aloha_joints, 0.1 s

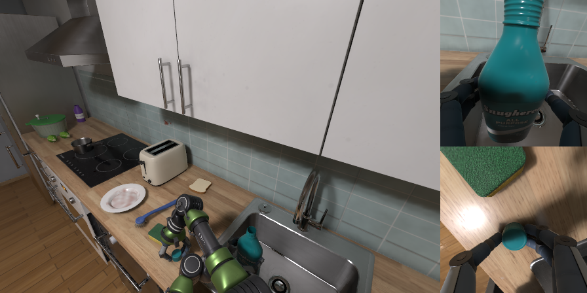R joints -24 44 56 -140 96 -82, 635 99 927, 0 0 -100, 38 -93 0, 34, tips 0 -26 146, 12 26 147, -12 24 146. L joints -23 14 81 77 -72 18, 597 -177 958, 60 -76 -25, -79 -61 0, 92, tips 0 54 145, 12 -54 147, -12 -55 146. Torso joints 633. Camera 126 -11 1667, 88 -11 -47, -12 -99 0
[-0.399, 0.250, 1.412, 1.337, -1.249, 0.321, 0.73, 0.000, 0.054, 0.145, 0.012, -0.054, 0.147, -0.012, -0.055, 0.146, -0.414, 0.767, 0.977, -2.440, 1.682, -1.439, 0.27, 0.000, -0.026, 0.146, 0.012, 0.026, 0.147, -0.012, 0.024, 0.146, 0.633]

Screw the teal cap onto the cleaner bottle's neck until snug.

[-0.399, 0.249, 1.414, 1.337, -1.249, 0.322, 0.61, 0.000, 0.028, 0.144, 0.012, -0.034, 0.147, -0.012, -0.032, 0.146, -0.415, 0.766, 0.977, -2.440, 1.682, -1.439, 0.14, 0.000, -0.016, 0.143, 0.012, 0.019, 0.145, -0.012, 0.020, 0.145, 0.633]
